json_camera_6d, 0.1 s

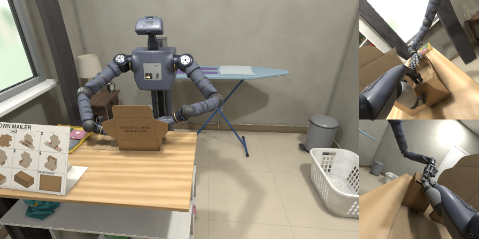R -321 117 1366, 58 69 44, 81 -45 -37, 28, tips 50 105 74, 26 143 97, 4 153 102, -17 145 98, -39 122 85. L -118 74 1313, -36 81 46, 93 35 11, 36, tips 15 -22 124, 24 -73 125, 7 -73 125, -10 -40 66, -22 -39 59. Base. Camera 745, -3 -88 -47
{"right": {"position": [-0.321, 0.117, 1.366], "rotation": [0.057, -0.574, 0.817, 0.815, -0.446, -0.371], "gripper": 0.028, "thumb": [0.050, 0.105, 0.074], "index": [0.026, 0.143, 0.097], "middle": [0.004, 0.153, 0.102], "ring": [-0.017, 0.145, 0.098], "little": [-0.039, 0.122, 0.085]}, "left": {"position": [-0.118, 0.074, 1.313], "rotation": [0.074, -0.470, 0.880, 0.928, 0.355, 0.112], "gripper": 0.036, "thumb": [0.015, -0.022, 0.124], "index": [0.024, -0.073, 0.125], "middle": [0.007, -0.073, 0.125], "ring": [-0.010, -0.040, 0.066], "little": [-0.022, -0.039, 0.059]}, "base": [0.000, 0.000, 0.000]}

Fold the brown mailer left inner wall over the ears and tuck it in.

{"right": {"position": [-0.321, 0.126, 1.373], "rotation": [0.056, -0.573, 0.818, 0.817, -0.445, -0.367], "gripper": 0.030, "thumb": [0.054, 0.102, 0.077], "index": [0.026, 0.143, 0.097], "middle": [0.004, 0.153, 0.102], "ring": [-0.018, 0.145, 0.098], "little": [-0.040, 0.122, 0.087]}, "left": {"position": [-0.120, 0.082, 1.316], "rotation": [0.074, -0.467, 0.881, 0.966, 0.253, 0.053], "gripper": 0.035, "thumb": [0.015, -0.022, 0.124], "index": [0.024, -0.073, 0.125], "middle": [0.006, -0.072, 0.125], "ring": [-0.010, -0.040, 0.066], "little": [-0.021, -0.039, 0.059]}, "base": [0.000, 0.000, 0.000]}
